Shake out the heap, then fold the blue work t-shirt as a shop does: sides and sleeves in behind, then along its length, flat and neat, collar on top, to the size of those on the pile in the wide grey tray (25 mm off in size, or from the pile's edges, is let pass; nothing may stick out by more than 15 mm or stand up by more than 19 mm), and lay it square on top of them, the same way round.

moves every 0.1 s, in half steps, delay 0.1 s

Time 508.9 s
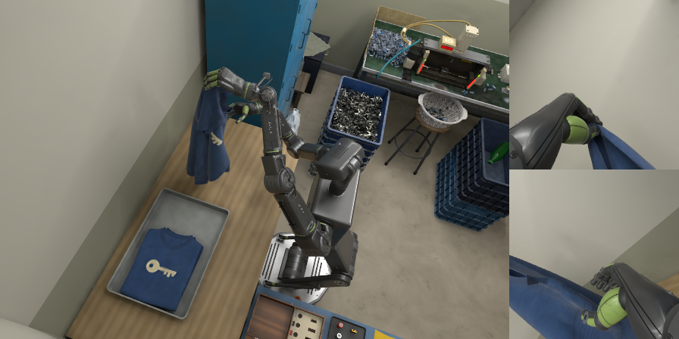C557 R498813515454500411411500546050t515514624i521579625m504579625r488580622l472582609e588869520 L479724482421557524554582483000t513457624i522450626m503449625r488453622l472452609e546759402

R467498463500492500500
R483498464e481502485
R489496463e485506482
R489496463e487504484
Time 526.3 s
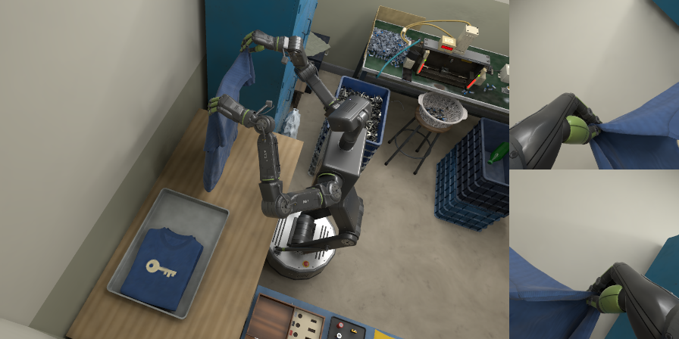C557 R509747559426567509434426509000t515540626i523552626m503547625r488547621l472549609e590795588 L484747472434567534560574470000t513457624i522450626m503448625r488453622l472452609e547778388

hold
hold
hold
hold
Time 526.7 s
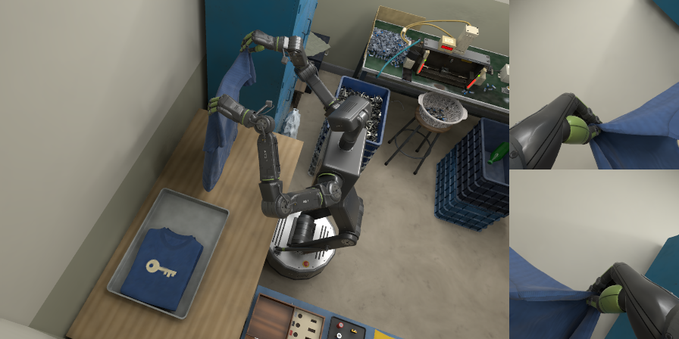C557 R509747559426567509434426509000t515540626i523552626m503547625r488547621l472549609e590795588 L484747472434567534560574470000t513457624i522450626m503448625r488453622l472452609e547778388

hold
hold
hold
hold
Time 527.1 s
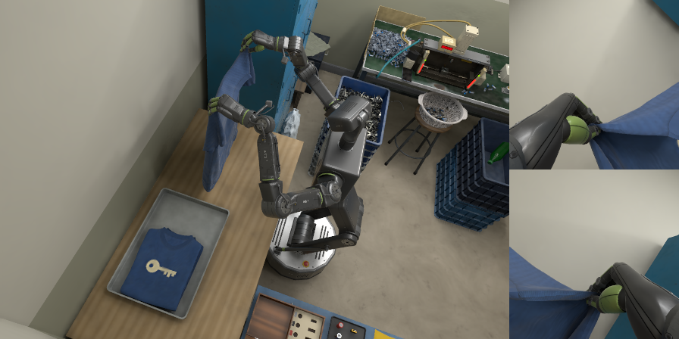C557 R509747559426567509434426509000t515540626i523552626m503547625r488547621l472549609e590795588 L484747472434567534560574470000t513457624i522450626m503448625r488453622l472452609e547778388

hold
hold
hold
R525502491499508496500 L483502509500504502500
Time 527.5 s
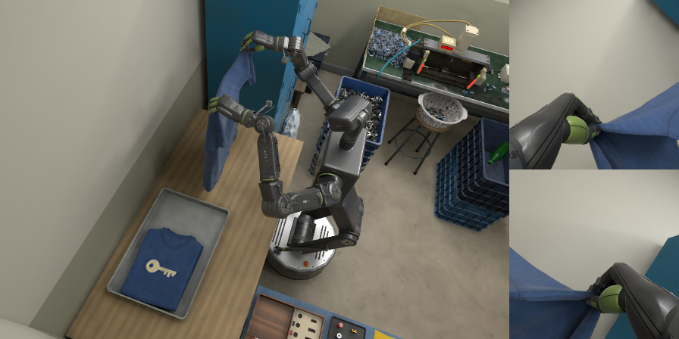C557 R509747559426567509434426509000t515540626i523552626m503547625r488547621l472549609e590795588 L484747472434567534560574470000t513457624i522450626m503448625r488453622l472452609e547778388

R546506484497516492500 L463510521503510504500
R553508480494518491500 L454514525503512504500
R551508479494520491500 L454512527502510502500
R548508475496520491500 L459512530502510502500
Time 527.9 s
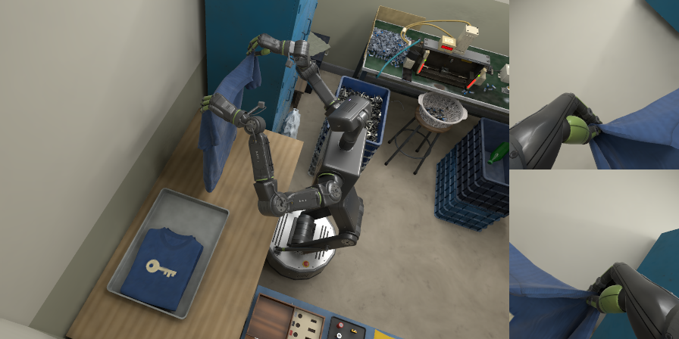C557 R519750555432572516431430520000t515540625i523552626m503547625r488547621l472549609e592791587 L474750477436565540556576466000t513457624i522450626m503448625r488453622l472452609e543781392

R548510471496518491500e508464490 L464512535501512504500
R545508470494518489500i496477489e514456489 L466512535501512504500
R543508470494520489500e516452487 L466512537503510504500
R539510467494520491500e511454480 L469512540503510504500
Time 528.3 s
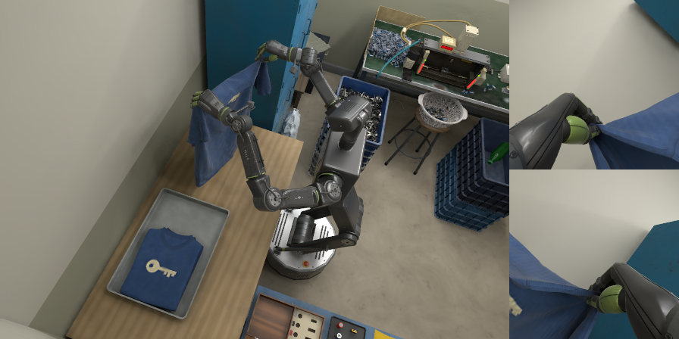C557 R529753549440577522430436532000t515541625i522552626m503547625r488547621l472549609e594782585 L466753485438564546552577463000t513457624i522450625m503448625r488453622l472452609e539784398

R536510463494518491500e508454476 L471510544503510504500
R534510461496518489500e509452472 L471510544503510504500
R531508460496518489500e521440468 L474510545503512504500
R527508459494518491500e532434466 L480512546503512504500
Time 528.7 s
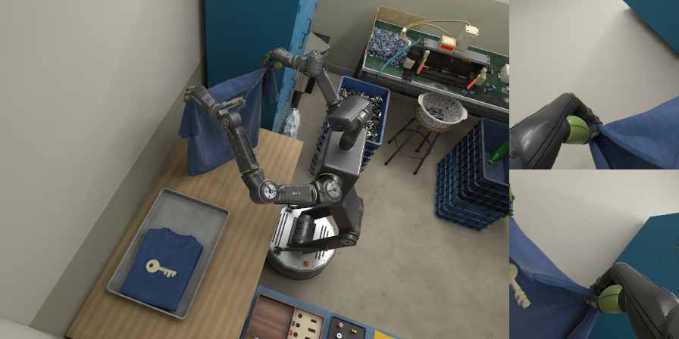C557 R536756542450582528431443544000t515541625i522552626m503547625r488547621l472549609e598771579 L459756495441562552547578460000t513457624i522451625m503448625r488453622l472452609e535786407

R524508455494518491500e537430459 L485510550503510504500
R524510455494518489500e534434451 L485512551503510504500
R520510456494518491500e529442448 L487510551503510504500
R516508454494520491500e522448441 L489512553503510504500
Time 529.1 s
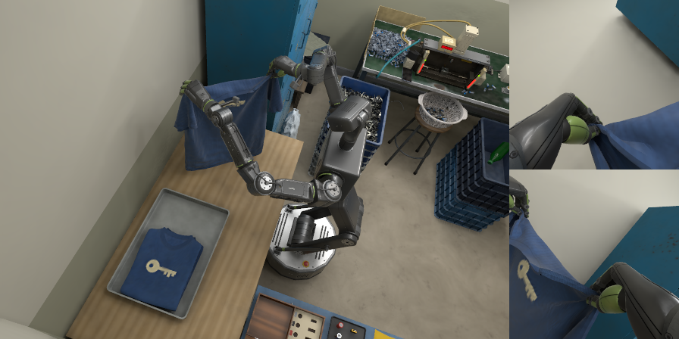C557 R541759532460586531434450556000t515541625i522552626m503547625r488547621l472549609e606757570 L455759506444560558542580458000t512457624i522451625m503448625r488453622l472452609e533788418

R510508454494520491500e515452434 L495512554503512504500
R508510452494518491500e512458433 L498512555503512504500
R508508456494516491500e509466437 L499510551503510504500
R510504474497510494500e505482460 L501506530
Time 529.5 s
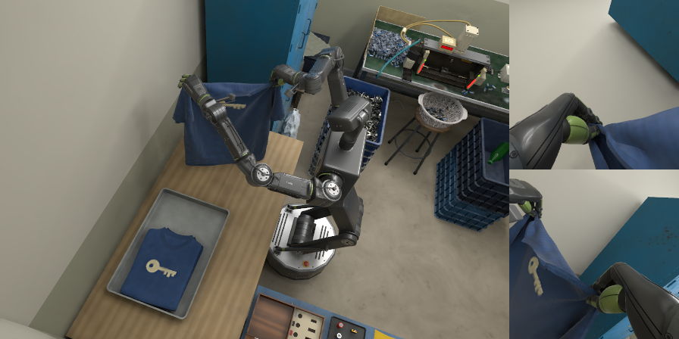C557 R543761523471590532440457567000t515541625i522552626m503547625r488547621l472549609e609747555 L453762518448558563537582456000t512457624i522451625m503448625r488453622l472452609e532790429

L504500509
hold
R504496499500500500500
R502498500
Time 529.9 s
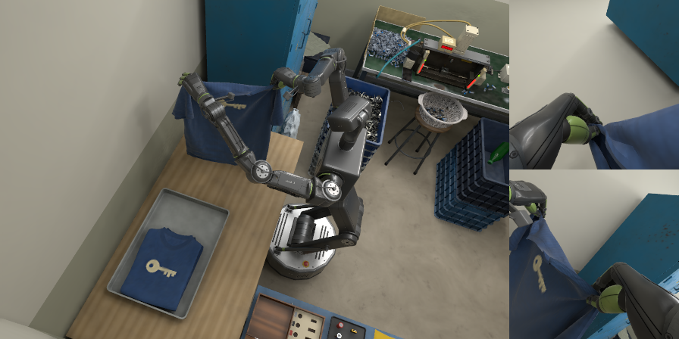C557 R543762522472591532441458568000t515541625i522552626m503547625r488547621l472549609e610746554 L453762520448557564536582456000t512457624i522451625m503448626r488453622l472452609e532791431

hold
hold
R506496499
R508496499
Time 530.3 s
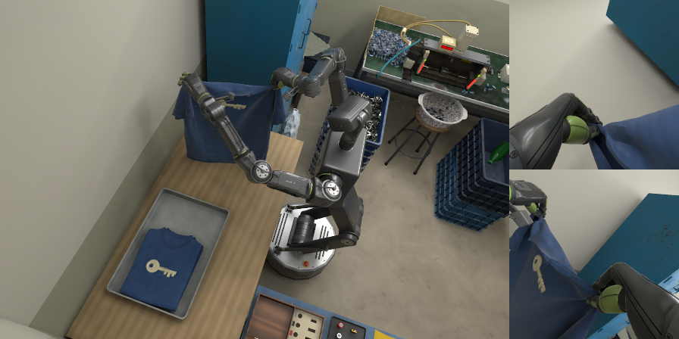C557 R543762521472591532441458568000t515541625i522552626m503547625r488547621l472549609e609746554 L453762520448557564536582456000t512457624i522451625m503448626r488453622l472452609e532791431

hold
hold
R504498499
hold
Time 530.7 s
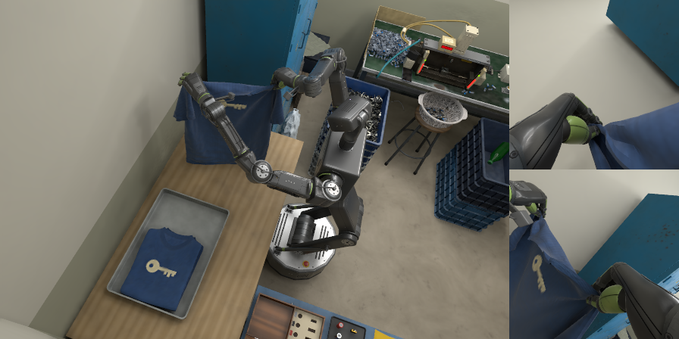C557 R544761521472591532441458568000t515541625i522552626m503547625r488547621l472549609e610746554 L453762520448557564536582456000t512457624i522451625m503448626r488453622l472452609e532791430

B500499499
B501493493
B504482482
B506468470
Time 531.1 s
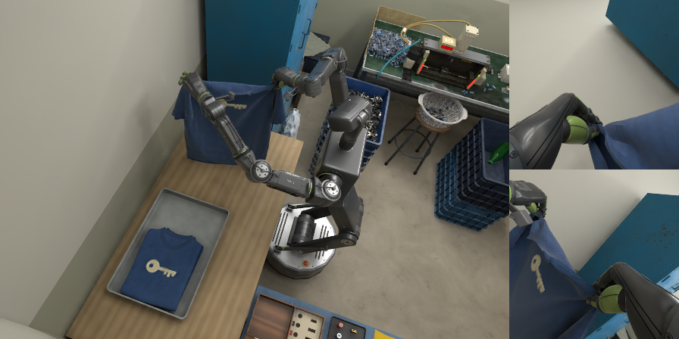C557 R545761524473590534442457569000t515541625i522552626m503547625r488547621l472549609e612746557 L454762525450557565535582455000t512457624i522451625m503448626r488453622l472452609e531791436

R506500519 B508456459
B508449452
B509445447
B509444447
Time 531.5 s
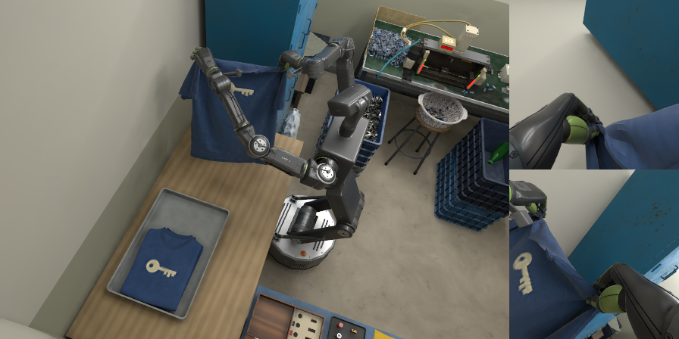C557 R557762561478591536452458577000t515541625i522553626m503547625r488547621l472549609e628747582 L467762575460558571529582450000t512457624i522451625m503448626r488453622l472452609e531790473

B508448450
B507456457
B506466466
B504477478
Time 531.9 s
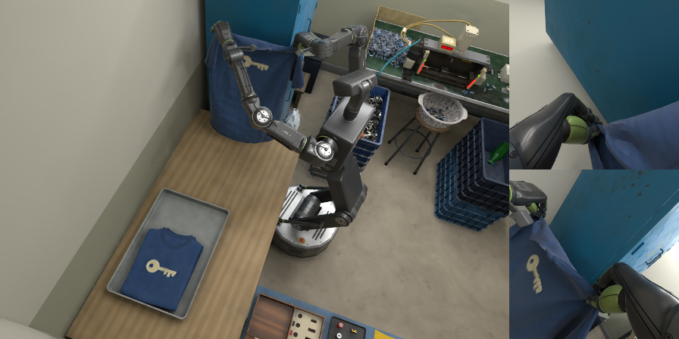C557 R573762590483591538463458583000t515541625i522553626m503547625r488547621l472549609e644746600 L486762615469558576521582447000t512457624i522451625m503448626r488453622l472452609e534791504

B502490490
hold
hold
hold
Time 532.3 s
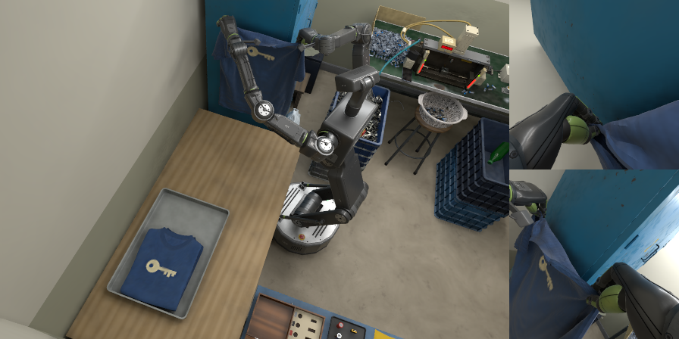C557 R574761591484590539464457583000t515541625i522553626m503547625r488547621l472549609e646746602 L487762617470557577521582447000t512457624i522451625m503448626r488453622l472452609e535791508

L509498506
hold
hold
hold
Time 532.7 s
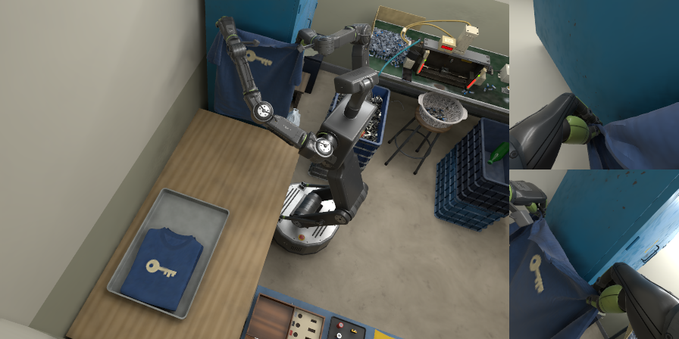C557 R575762592484591539464458583000t515541625i522553626m503547625r488547621l472549609e647746602 L487762619471557576521582447000t512457624i522451625m503448626r488453622l472452609e535791509

hold
hold
R501498496
hold
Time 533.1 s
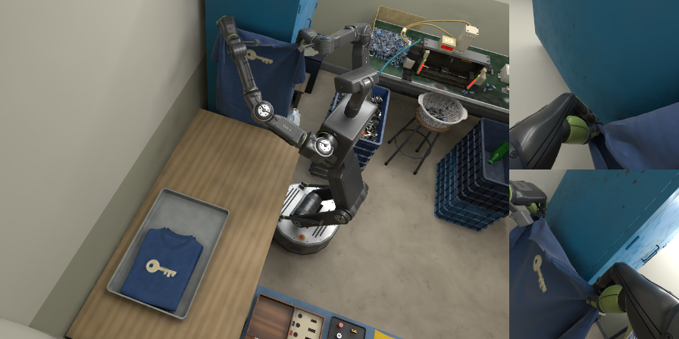C557 R574762592484591539464458583000t515541625i522553626m503547625r488547621l472549609e647746602 L487762618471557577521582447000t512457624i522451625m503448626r488453622l472452609e535791509

hold
hold
hold
hold
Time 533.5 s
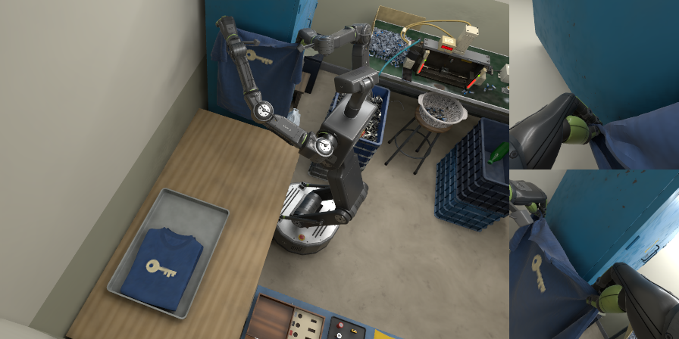C557 R574762592484591539464458583000t515541625i522553626m503547625r488547621l472549609e647746602 L487762619471557576521582447000t512457624i522451625m503448626r488453622l472452609e535791509

hold
hold
hold
hold
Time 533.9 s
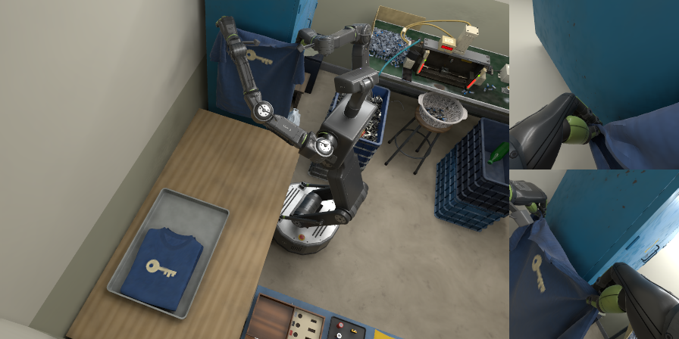C557 R574762592484591539464458583000t515541625i522553626m503547625r488547621l472549609e647746602 L487762618471557576521582447000t512457624i522451625m503448626r488453622l472452609e535791509

hold
hold
hold
hold
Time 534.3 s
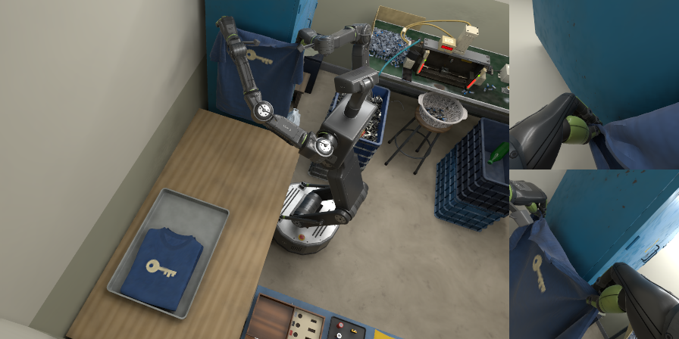C557 R574762592484591539464458583000t515541625i522553626m503547625r488547621l472549609e647746602 L487762619471557576521582447000t512457624i522451625m503448626r488453622l472452609e535791509

hold
hold
hold
hold
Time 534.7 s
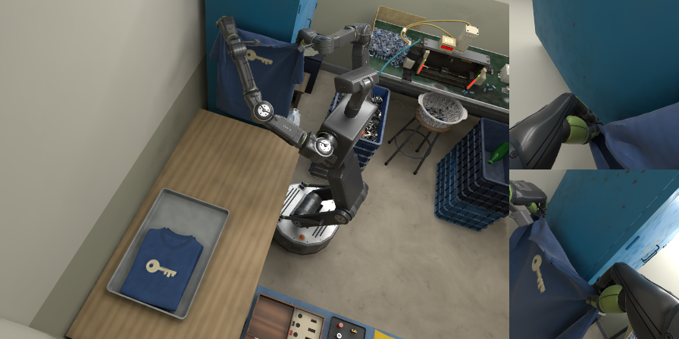C557 R574762592484591539464458583000t515541625i522553626m503547625r488547621l472549609e647746602 L487762619471557576521582447000t512457624i522451625m503448626r488453622l472452609e535791509

hold
hold
hold
hold
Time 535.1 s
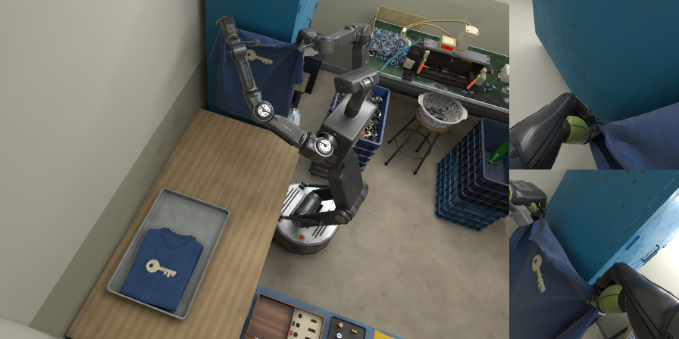C557 R574762592484591539464458583000t515541625i522553626m503547625r488547621l472549609e647746602 L487762619471557576521582447000t512457624i522451625m503448626r488453622l472452609e535791509

hold
hold
hold
hold
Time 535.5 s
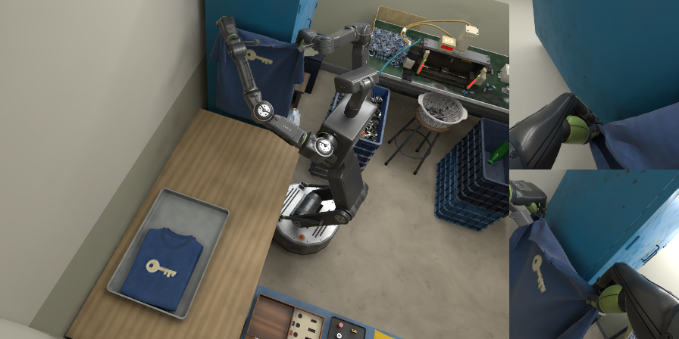C557 R574762592484591539464458583000t515541625i522553626m503547625r488547621l472549609e647746602 L487762619471557576521582447000t512457624i522451625m503448626r488453622l472452609e535791509

hold
hold
hold
hold
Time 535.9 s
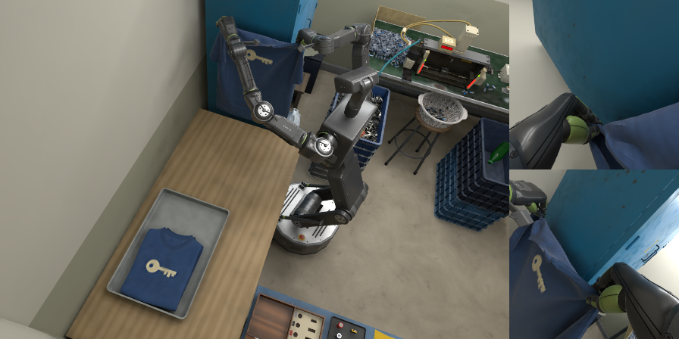C557 R574762592484591539464458583000t515541625i522553626m503547625r488547621l472549609e647746602 L487762619471557576521582447000t512457624i522451625m503448626r488453622l472452609e535791509

hold
hold
hold
hold
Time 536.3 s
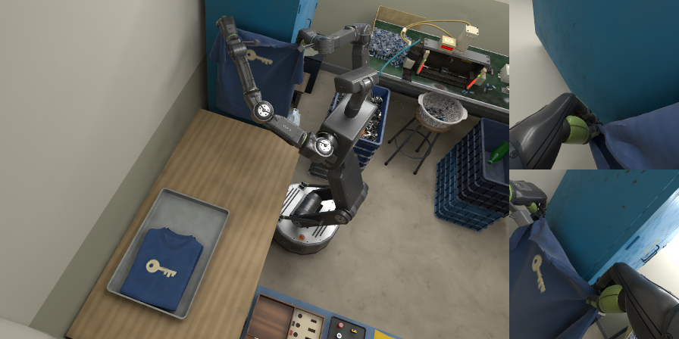C557 R574762592484591539464458583000t515541625i522553626m503547625r488547621l472549609e647746602 L487762619471557576521582447000t512457624i522451625m503448626r488453622l472452609e535791509

hold
hold
hold
R505512507498500498500e509500506 L508512509498500498500
R507526517494500499500e520500511 L511526516496500499500
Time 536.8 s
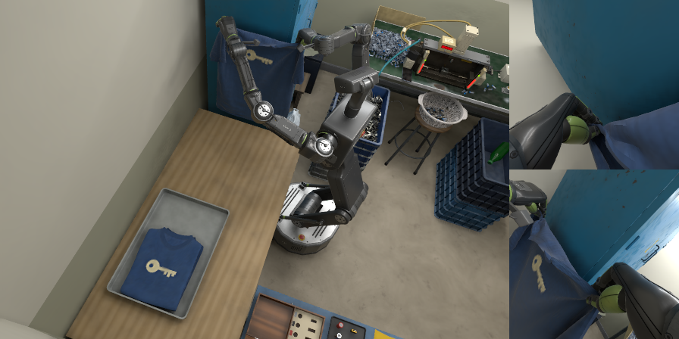C557 R574762592484591539464458583000t515541625i522553626m503547625r488547621l472549609e647746602 L487762619471557576521582447000t512457624i522451625m503448626r488453622l472452609e535791509

R510532523493502497500e524500510 L512532522494502499500
R510534523493502497500e522500508 L512534520494502499500
R508540513494500499500e513504514 L508540513493502497500
R505546503494500499500e499508518 L505546503493502497500
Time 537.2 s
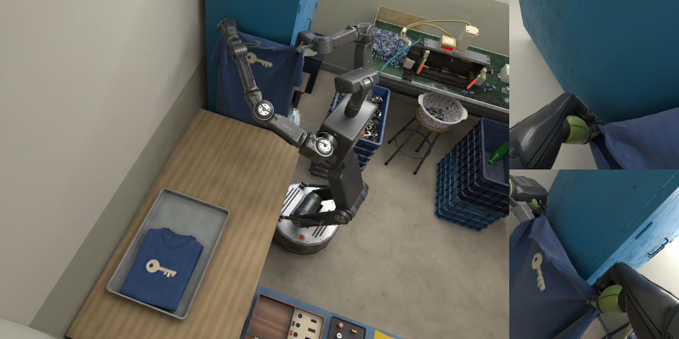C557 R576771597486593534464463586000t515541625i522553626m503547625r488547621l472549609e652746605 L489771624473562574522578442000t512457624i522451625m503448626r488453622l472452609e535793512

R502550498493500497500e491510518 L501550496494502499500
R500552498493500497500 L499552494494504499500
R500550498495500497500 L501550496496504499500
R502546498495500497500 L504546499496504499500
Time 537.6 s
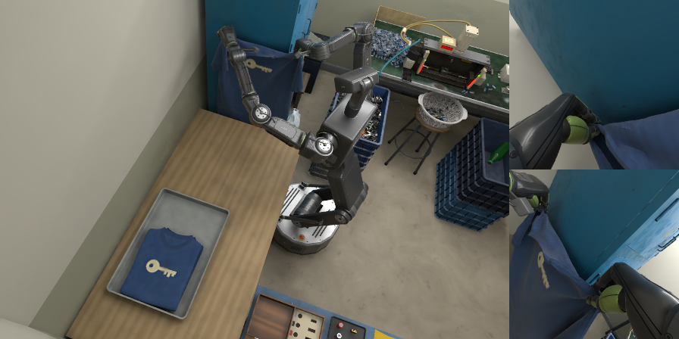C557 R575783597488595530463468587000t515541625i522553626m503547625r488547621l472549609e651749609 L489783623475565572521576438000t512457624i522451625m503448626r488453622l472452609e533799510

R504528499 L504526499496502499500
L506506497
hold
hold
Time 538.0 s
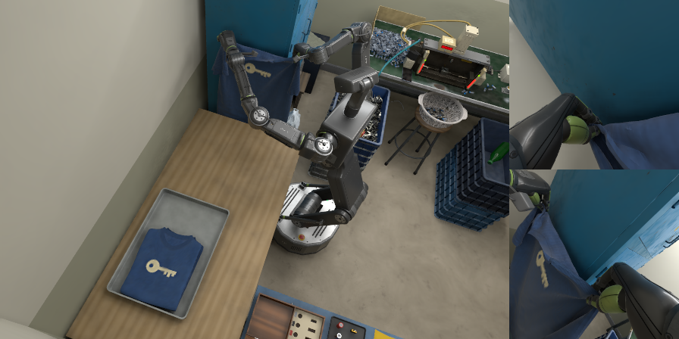C557 R576787597488595529463469588000t515541625i522553626m503547625r488547621l472549609e650750610 L489787623476567570521574437000t512457624i522451625m503448626r488453622l472452609e532801509

hold
L502498500
hold
R502496498
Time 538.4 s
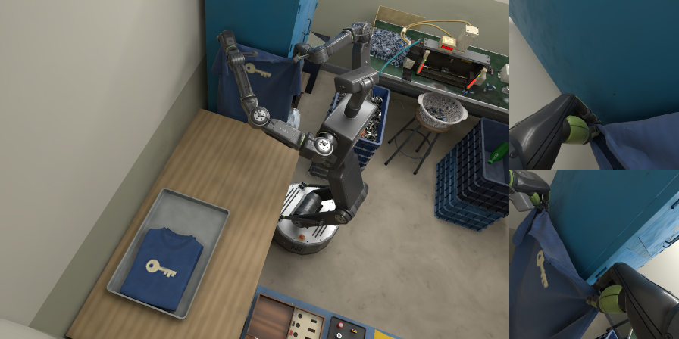C557 R576787597488595529463469588000t515541625i522553626m503547625r488547621l472549609e650750610 L489787623476567570521574437000t512457624i522451625m503448626r488453622l472452609e532801509

hold
hold
hold
R504502499 L504500497
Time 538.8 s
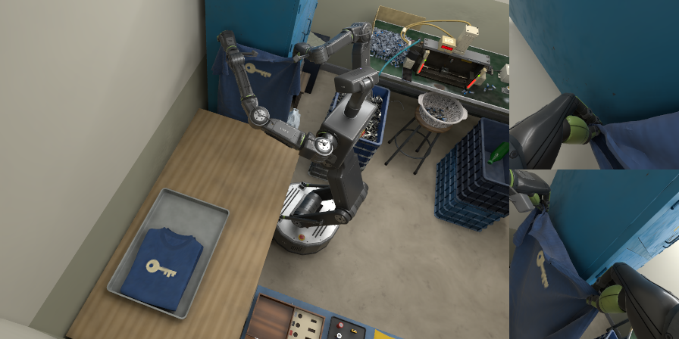C557 R575786597488595529463469588000t515541625i522553626m503547625r488547621l472549609e650750610 L489787623476567570521574437000t512457624i522451625m503448626r488453622l472452609e532801509

R504512499e500514500 L504510497e500512502
R502526500e500532500 L504526497e502528502
R502540498e498544500 L504540497e500544502
R504548497e496546503 L504548497e498550500
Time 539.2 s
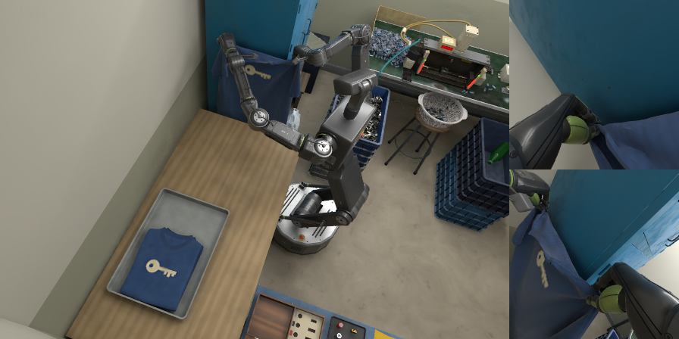C557 R576792597488595529463469588000t515541625i522553626m503547625r488547621l472549609e650755610 L489793623476567570521574437000t512457624i522451625m503448626r488453622l472452609e532806509

R504548497e496544503 L504548497e498550500
R502540500e496542503 L504540499e501544504
R502536500e498540500 L504534499e501540504
R502536500e498540500 L504536499e501540504
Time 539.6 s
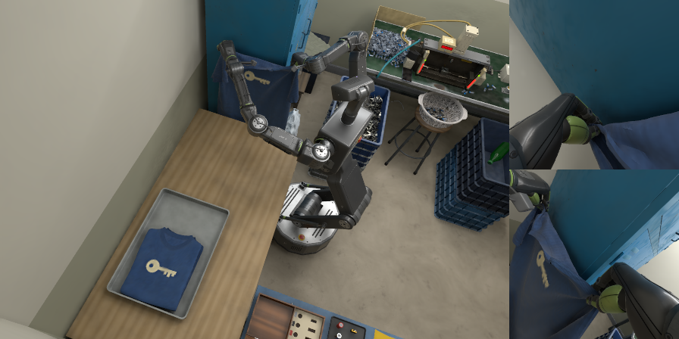C557 R576802597488595529463469588000t515541625i522553626m503547625r488547621l472549609e650764611 L489803623476567570522574437000t512457624i522451625m503448626r488453622l472452609e532816509

R502536498e498542500 L504538497e500542502
R502536498e498542500 L504538497e500542502
R504532497e500542500 L504530497e503538506
R504518499e502532498 L504516497e505526507
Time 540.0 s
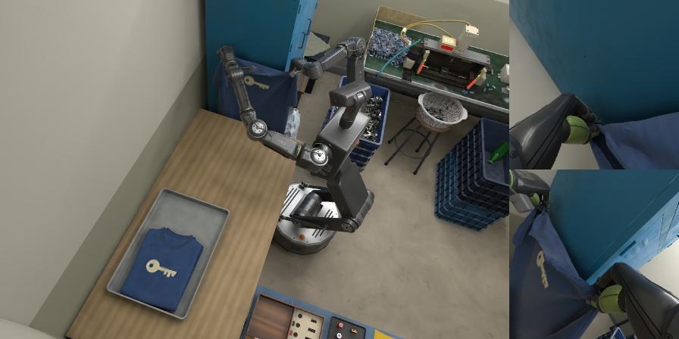C557 R576811597488595529463469588000t515541625i522553626m503547625r488547621l472549609e650773610 L489811623476567570522574437000t512457624i522451625m503448626r488453622l472452609e532824509

L504502499
hold
hold
hold
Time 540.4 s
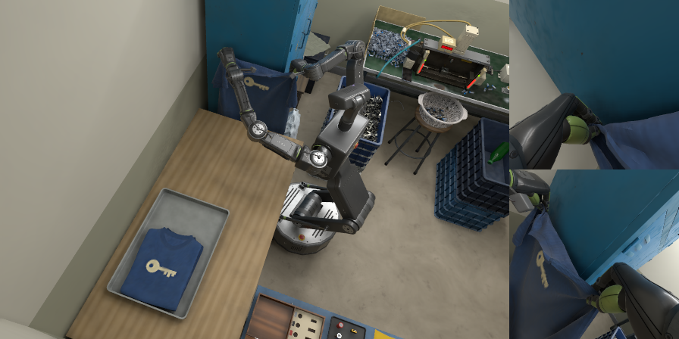C557 R576811597488595529463469588000t515541625i522553626m503547625r488547621l472549609e650775610 L489812623476567570521574437000t512457624i522451625m503448626r488453622l472452609e532825509

hold
hold
hold
hold
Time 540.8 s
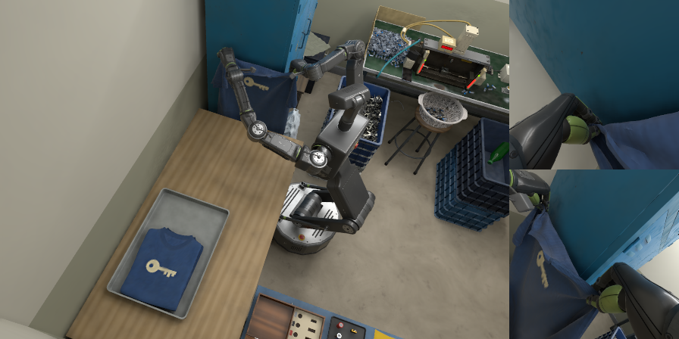C557 R576811597488595529463469588000t515541625i522553626m503547625r488547621l472549609e650775610 L489812623476567570521574437000t512457624i522451625m503448626r488453622l472452609e532825509

R502498498
hold
hold
hold
hold
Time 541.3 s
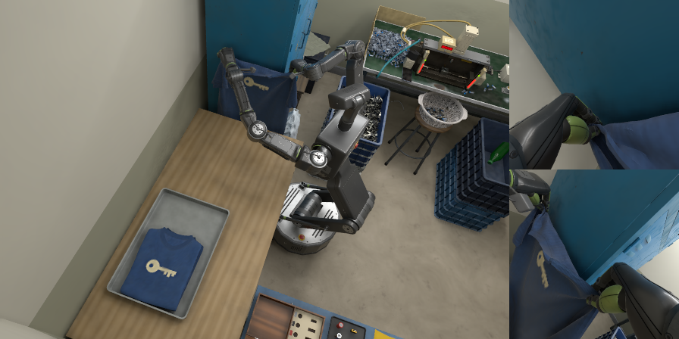C557 R576811597488595529463469588000t515541625i522553626m503547625r488547621l472549609e650775610 L489812623476567570521574437000t512457624i522451625m503448626r488453622l472452609e532825509

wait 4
R502530498498500500500 L502528498498502500500
R502560498496500499500 L502560498496502499500
R500574500493500497500 L500576498496502499500
R500572500 L500572498496504499500
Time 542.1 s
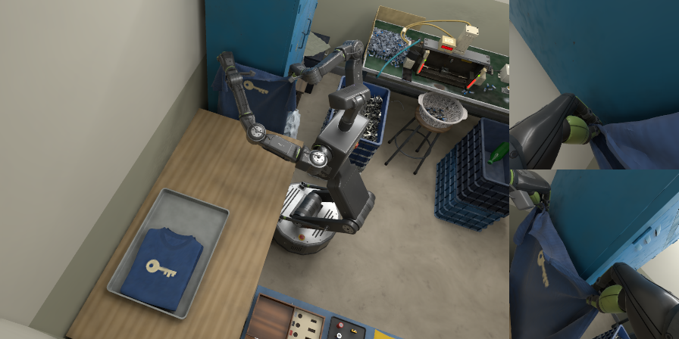C557 R575822597489596526463472588000t515541625i522553626m503547625r488547621l472549609e647777613 L489823623478569569521573435000t512457624i522451625m503448626r488453622l472452609e531831508

R502572498496500499500 L502570498494504499500
R503570495494500499500e480516512 L504568497494504499500
R504570497493500497500e477516510 L504570497494504499500
R502572498495500497500 L502572498496504499500
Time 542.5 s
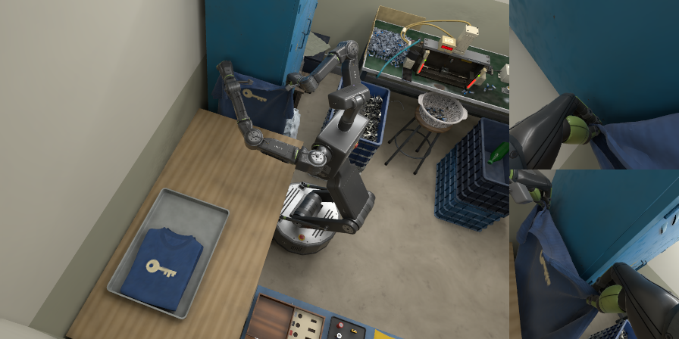C557 R575838596491597522463476589000t515541625i522553626m503547625r488547621l472549609e643781616 L489838623480572567520570431000t512457624i522451625m503448626r488453622l472452609e530839506

R500572498496500499500 L500572498496504499500
R500572498494500499500 L499572496494504499500e502534498
R501568496494500499500 L501568494496504499500
R501566492496500499500 L501564492
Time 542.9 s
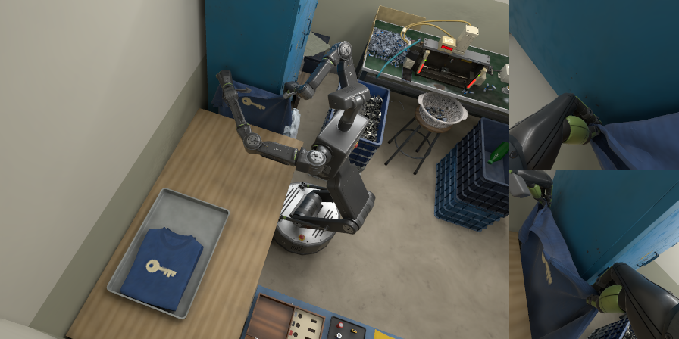C557 R575855596492598518462480590000t515541625i522553626m503547625r488547621l472549609e636786618 L488855622483574565519567428000t512457624i522451625m503448626r488453622l472452609e530847505

R500564490495500497500 L501564492498502500500
R498566490e462524501 L500566490496502501500
R499566492496500499500e461526499 L500566490498502498500
R501566492496500499500e462530501 L500564490498502498500
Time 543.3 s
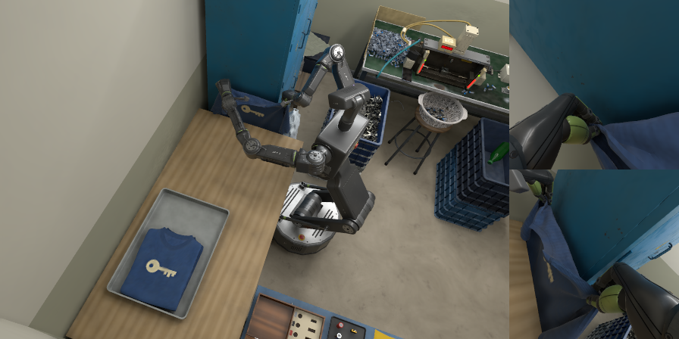C557 R574869594493599515462483591000t515541625i522553626m503547625r488547621l472549609e628792618 L488870620485575564518566427000t512457624i522451625m503448626r488453622l472452609e530856504

R501566492496500499500e462534501 L501564492498502500500
R498566488496500499500 L500566490498502500500
R493562475494500499500 L493564475496502499500
R489560459493500497500 L488562457
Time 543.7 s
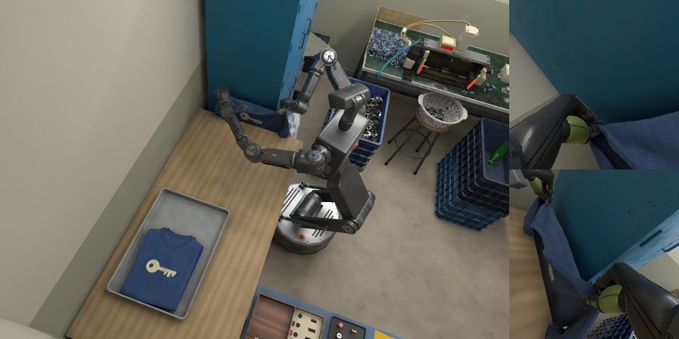C557 R574884591495599512462487591000t515541625i522553626m503547625r488547621l472549609e619800617 L487885618486577562517564425000t512457624i522451625m503448626r488453622l472452609e533865503

R485560450493500497500 L485558448496500501500
R484558446494500499500 L486556446496500499500
R483542440 L483540438
R480522433e449540454 L482522432498500500500e495516448
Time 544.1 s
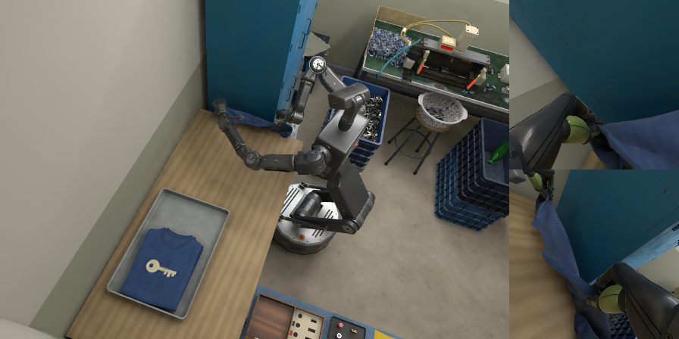C557 R570896579496600508462491592000t515541625i522553626m503547625r488547621l472549609e607809610 L483897606487578560518562424000t512457624i522451625m503448626r488453622l472452609e534873495

R478514425500500500500e453556462 L479512427e494510446
R479512431e458566469 L481512430e499514451
R488508457e474544482 L488506457e501510473
L498500486e501502494
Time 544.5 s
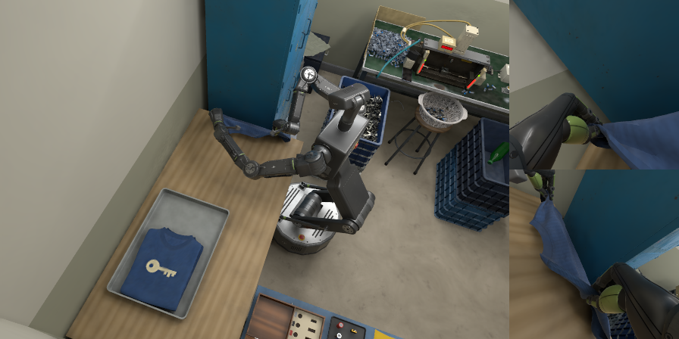C557 R566899565497600508462491592000t515541625i522553626m503547625r488547621l472549609e598820602 L479900592486579560518562423000t512457624i522451625m503448626r488453622l472452609e533875484

Le501500504
hold
hold
hold
